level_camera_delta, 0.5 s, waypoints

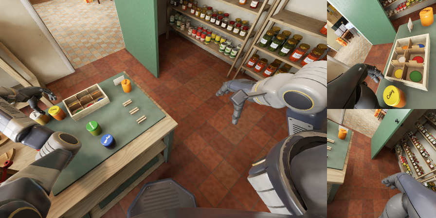R 215 379 269, 0 100 0, -18 0 98, 96, tips 15 -12 123, 21 106 124, 4 106 125, -13 107 122, -28 104 102. L -545 525 379, 0 100 0, -8 0 -100, 68, tips 15 -5 125, 24 -88 126, 6 -88 126, -10 -40 66, -22 -39 59. Base. Camera 1429, 0 83 56, 100 0 0

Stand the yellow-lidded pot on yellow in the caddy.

R500500500500500500500 L498537502500500500499t500500500i500500500m500500500r500500500l500500499 B500500500
